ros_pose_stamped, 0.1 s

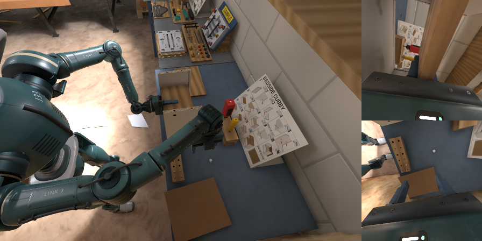R 628 -85 1095, 1 -4 -100, 100 6 1, 70. L 562 227 997, 100 0 1, -1 5 100, 16. Base. Camera 495 -328 1712, 9 53 -85, 99 -15 1
right_pose: {position: {x: 0.6278, y: -0.0851, z: 1.0946}, orientation: {x: 0.686, y: 0.727, z: -0.011, w: 0.019}}
right_gripper: {position: 0.0698}
left_pose: {position: {x: 0.5620, y: 0.2271, z: 0.9975}, orientation: {x: 0.485, y: 0.510, z: 0.490, w: 0.513}}
left_gripper: {position: 0.0159}
base: {forward: 0.0000, left: 0.0000, turn_left: 0.000}

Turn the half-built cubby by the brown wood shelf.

right_pose: {position: {x: 0.6265, y: -0.0858, z: 1.0956}, orientation: {x: 0.686, y: 0.727, z: -0.009, w: 0.019}}
left_pose: {position: {x: 0.5603, y: 0.2265, z: 0.9865}, orientation: {x: 0.487, y: 0.504, z: 0.497, w: 0.512}}
left_gripper: {position: 0.0000}
base: {forward: 0.0001, left: 0.0000, turn_left: 0.000}
